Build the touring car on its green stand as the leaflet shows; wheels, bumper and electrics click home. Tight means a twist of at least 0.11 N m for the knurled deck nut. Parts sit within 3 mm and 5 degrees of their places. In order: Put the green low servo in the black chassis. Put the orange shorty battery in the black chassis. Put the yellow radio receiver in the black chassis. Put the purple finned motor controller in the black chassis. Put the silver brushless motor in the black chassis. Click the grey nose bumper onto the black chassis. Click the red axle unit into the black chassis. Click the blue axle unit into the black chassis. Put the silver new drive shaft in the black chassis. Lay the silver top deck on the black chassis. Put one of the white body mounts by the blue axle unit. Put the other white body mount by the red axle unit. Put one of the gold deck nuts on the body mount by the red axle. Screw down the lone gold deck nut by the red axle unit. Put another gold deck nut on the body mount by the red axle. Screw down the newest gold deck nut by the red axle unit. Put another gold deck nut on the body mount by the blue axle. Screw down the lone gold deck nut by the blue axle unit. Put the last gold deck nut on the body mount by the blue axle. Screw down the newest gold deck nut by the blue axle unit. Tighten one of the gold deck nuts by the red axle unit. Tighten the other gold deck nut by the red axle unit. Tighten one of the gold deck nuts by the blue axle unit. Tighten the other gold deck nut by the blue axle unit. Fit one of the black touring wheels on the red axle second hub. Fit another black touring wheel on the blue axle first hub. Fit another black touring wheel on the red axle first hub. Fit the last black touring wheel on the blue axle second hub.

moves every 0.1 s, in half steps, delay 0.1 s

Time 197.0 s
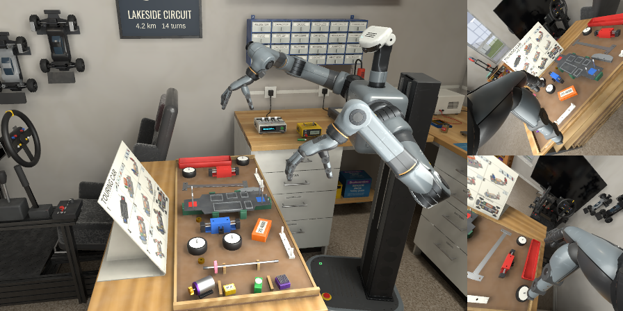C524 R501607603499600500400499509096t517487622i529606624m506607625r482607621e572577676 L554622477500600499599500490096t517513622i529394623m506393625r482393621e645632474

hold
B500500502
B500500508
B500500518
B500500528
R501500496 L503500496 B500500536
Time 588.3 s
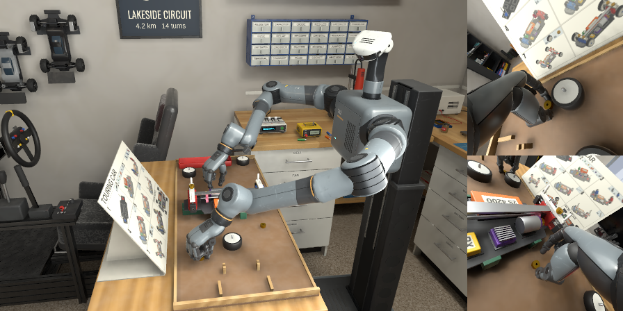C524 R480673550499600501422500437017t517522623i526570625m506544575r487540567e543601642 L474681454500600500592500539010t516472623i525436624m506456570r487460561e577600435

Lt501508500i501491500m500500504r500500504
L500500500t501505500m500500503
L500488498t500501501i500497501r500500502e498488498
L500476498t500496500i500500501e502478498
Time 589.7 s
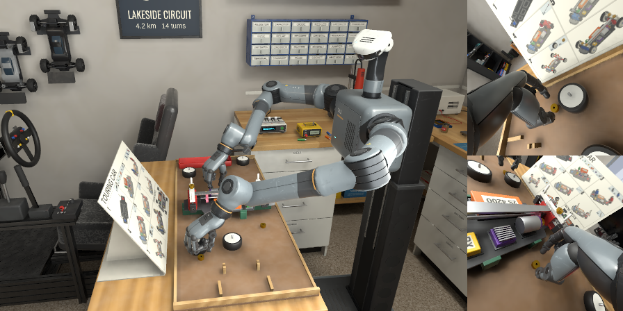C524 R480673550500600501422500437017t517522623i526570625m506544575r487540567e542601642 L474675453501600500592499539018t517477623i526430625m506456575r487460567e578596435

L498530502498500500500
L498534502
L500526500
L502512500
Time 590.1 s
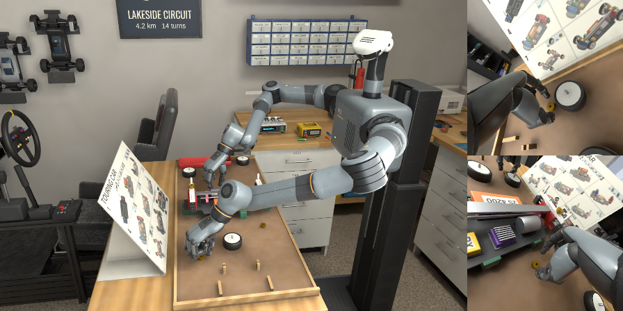C524 R480673550500600501422500437017t517522623i526570625m506544575r487540567e542601642 L474679453501600499592499538018t517477623i526430625m506456575r487460567e577599436

L502504500
hold
Lt500497500i500502500
Lt500492500i499507500
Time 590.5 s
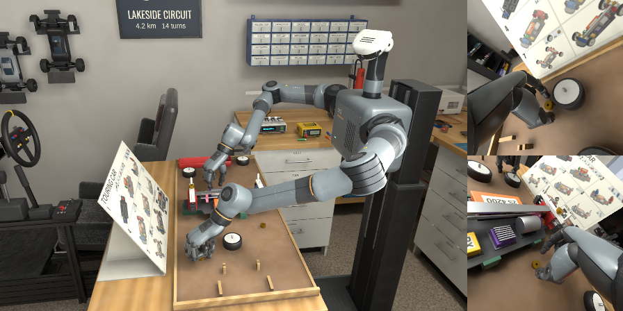C524 R480673550499600501422500437017t517522623i526570625m506544575r487540567e542601642 L474681453501600499592500539018t517477623i526430625m506456575r487460567e577600436

Lt500497500i500504500
Lt500496499i499504499m500500499r500500499
Lt500492498i499508498m500500497r500500497
Lt501490498i499509498
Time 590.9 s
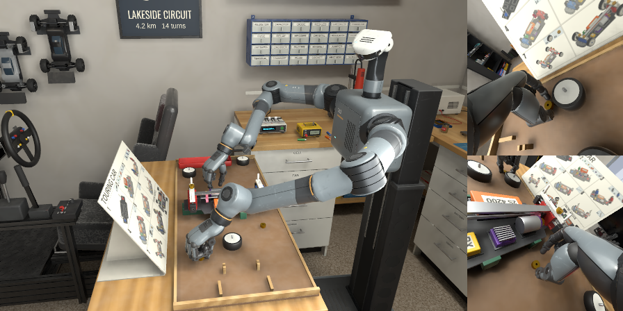C524 R480673550500600501422500437017t517522623i526570625m506544575r487540567e542601642 L474681453501600499592500539010t517472623i525435625m506456575r487460566e577600436

Lm500500497r500500497
Lt501493498m500500497r500500497
Lt501492499i499507498m500500497r500500497
Lt501492498m500500497r500500497
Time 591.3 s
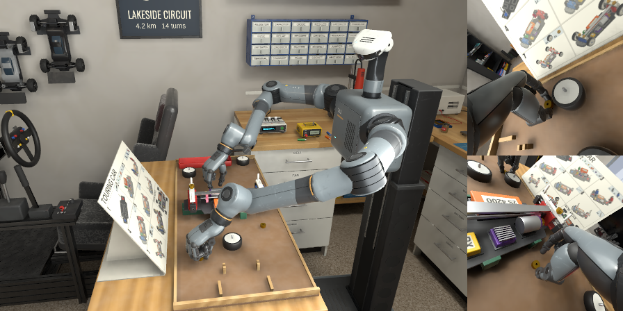C524 R480673550500600501422500437017t517522623i526570625m506544575r487540567e542601642 L474681453501600499592500539004t517468623i525438624m506456571r487460563e577600436

Li499508497m500500497r500500497
Lt502492498i499509497m500500497
Lm500500497r500499498
L500498500
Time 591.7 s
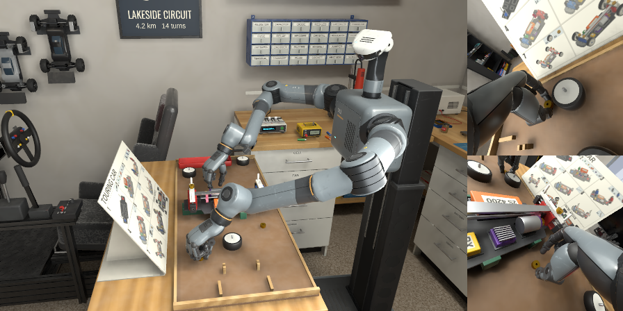C524 R480673550500600501422500437017t517522623i526570625m506544575r487540567e542601642 L474681453501600499592500539004t516468623i525439624m506456567r487460559e577600436

L500488500i499508498m500499498r500499498
L500474500
L499450504
L498426510m500499499r500498499
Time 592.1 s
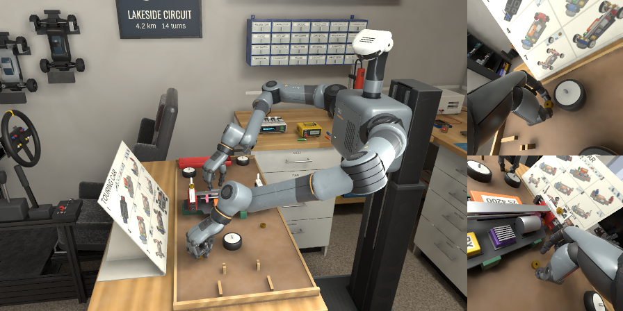C524 R480673550500600501422500437017t517522623i526570625m506544575r487540567e542601642 L474679453501600499592500539004t516468623i525439624m506455564r487459557e577599435

L494408527500498500500e504458501
L492404549500496500500
L487414573500492500500
L482430590500490500500
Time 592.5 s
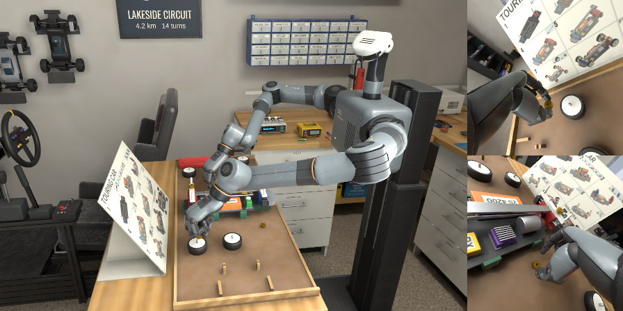C524 R480673550500600501422500437017t517522623i526570625m506544575r487540567e543601642 L473661459500600499592500540005t516468623i525439624m506455564r486457556e578591435

L479448602500490498500
L478460608500490498500e441486551
L477472614498490500500
L479482616498490500500
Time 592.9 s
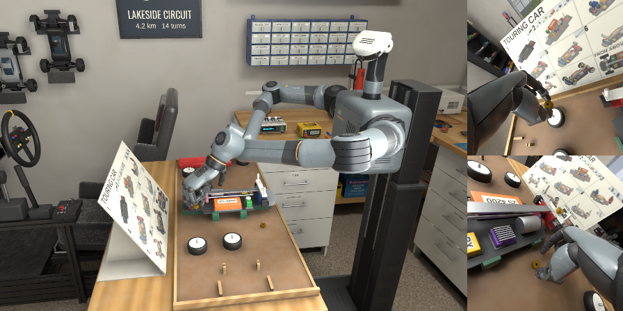C524 R480673550500600501422500437017t517522623i526570625m506544575r487540567e543601642 L468649480500600500588500547005t516468623i525439624m506455563r486457556e568588443

L479496616500488500500
L480506608500488500500e443510578
L484526589500492500500e455510571
L487536563500496500500
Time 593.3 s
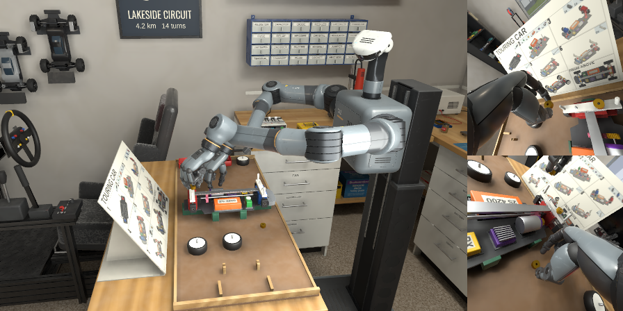C524 R480673550500600501422500437017t517522623i526570625m506544575r487540567e543601642 L464647504501600499584500554005t516468623i525439624m506455563r486457556e555590459

L493536533
L498528510500498502500
L502516500
hold
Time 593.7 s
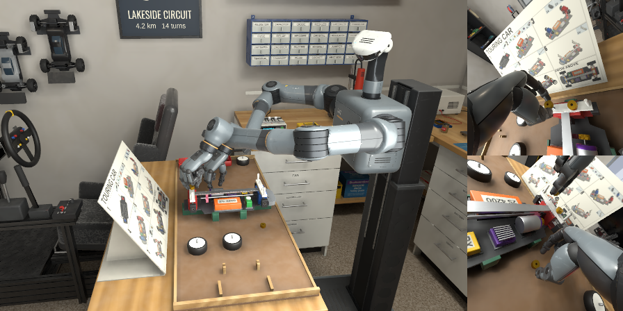C524 R480673550500600500422500437017t517522623i526570625m506544575r487540567e543601642 L462654513501600498583500556005t516468623i525439624m506455563r486457556e550593467

L500500500
hold
L500500500
hold
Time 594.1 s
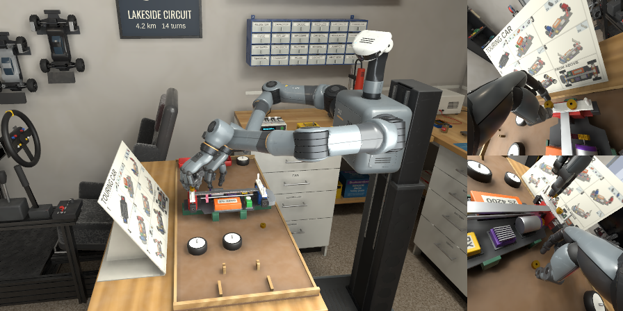C524 R480673550500600501422500437017t517522623i526570625m506544575r487540567e543601642 L462655513500600498582501557005t516468623i525439624m506455563r486457556e550593467

hold
L500500500
L498504498500502498500
L498508498t503492498i499509497
L500508500
L500510500
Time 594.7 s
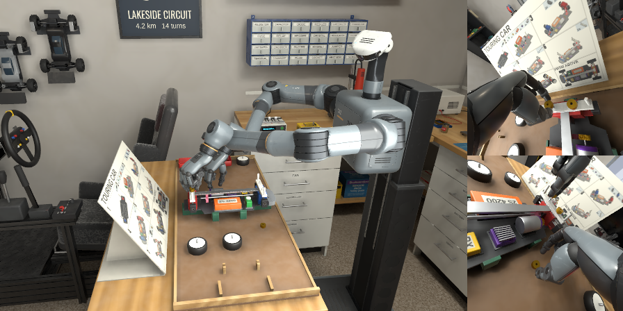C524 R480673550500600501422500437017t517522623i526570625m506544575r487540567e542601642 L462656513501600499583500556005t516468623i525439624m506455563r486457556e550594467

L500510500
L500510500
L502508500
L502506500
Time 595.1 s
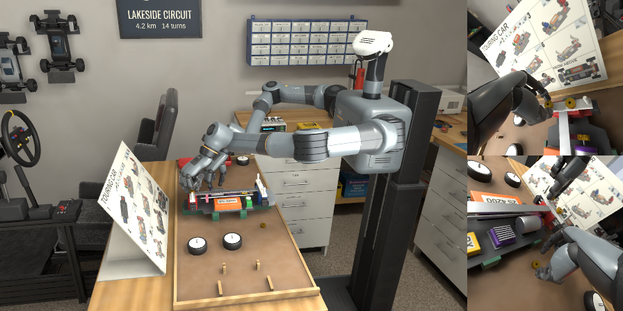C524 R480673550500600501422500437017t517522623i526570625m506544575r487540567e543601642 L462658513501600499583500556005t517468623i525439624m506455563r486457556e550595467

L500504500
hold
hold
L500504500500514500500
L500502500500530500500
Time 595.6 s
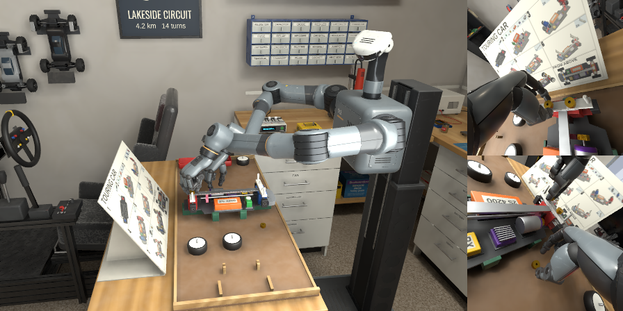C524 R480673550499600501422500437017t517522623i526570625m506544575r487540567e543601642 L462658512501600499583500556005t517468623i525439624m506455563r486457556e550595467

L500502500500536500500
L500504500500536498500
L500504500500536498500e513492478
L500502500500536500500
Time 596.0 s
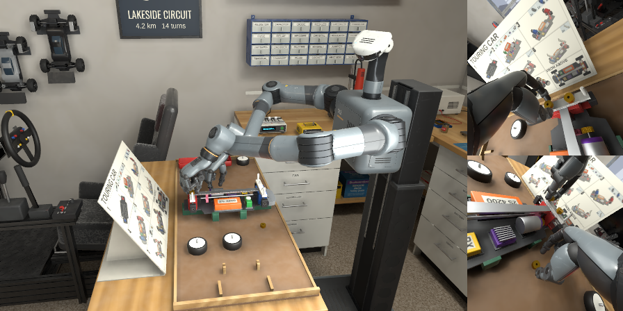C524 R480673550500600501422500437017t517522623i526570625m506544575r487540567e542601642 L461658512501600498594500535005t517468623i525439624m506455563r486457556e553595462

L500502500500534500500
L500504500500532500500t501493498i499506498
L500502500500522500500t501498499i500502499
Lt500501500i500499500
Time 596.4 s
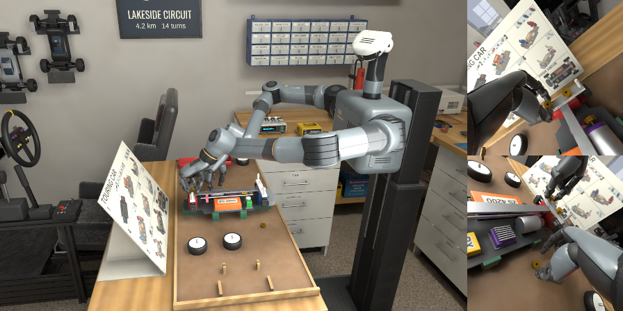C524 R480673550500600501422500437017t517522623i526570625m506544575r487540567e543601642 L461658512500600498599500510005t517468623i525439624m506455563r486457556e555594458

Li500499500
L500502500t500502500i500498500
Lt500503500i500498500
Lt500504500i500496500
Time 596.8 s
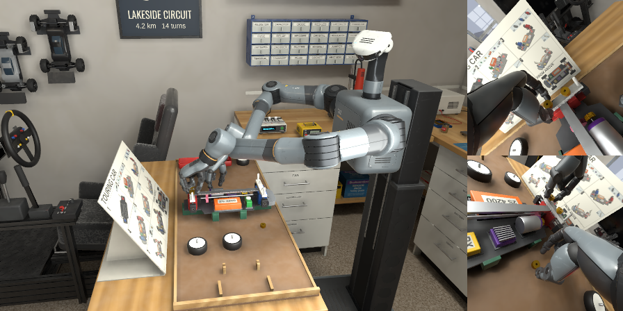C524 R480673550500600501422500437017t517522623i526570625m506544575r487540567e543601642 L461659513501600498600500506008t517470623i525437624m506455563r486457556e555594457

Lt500504500i500497500m500501502r500501502
Lm500501505r500502505
Li500498500m500500506r500503506
Lm500500506r500502507
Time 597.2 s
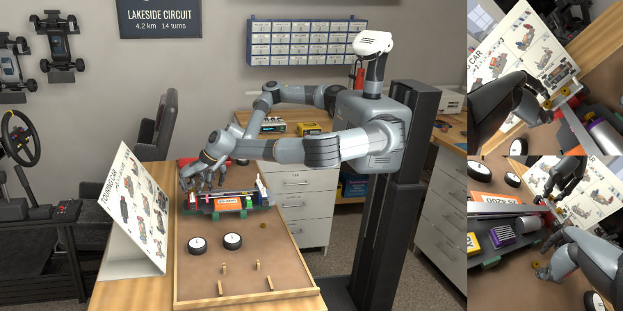C524 R480673550500600501422500437017t517522623i526570625m506544575r487540567e543601642 L461659512501600498600500507013t517474623i525434624m506455565r487458558e555594457

Lt500501501m500500506r500501505
Lr500500504
Lm500501504
hold
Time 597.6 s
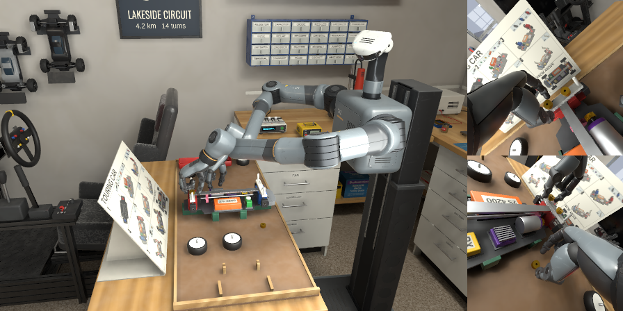C524 R480673550500600501422500437017t517522623i526570625m506544575r487540567e543601642 L461659512501600498600500507015t517475624i525432624m506456573r487460565e555594457

Li500500501r500500501
L504498499
L509496496502500500500
L511496494
L511496494
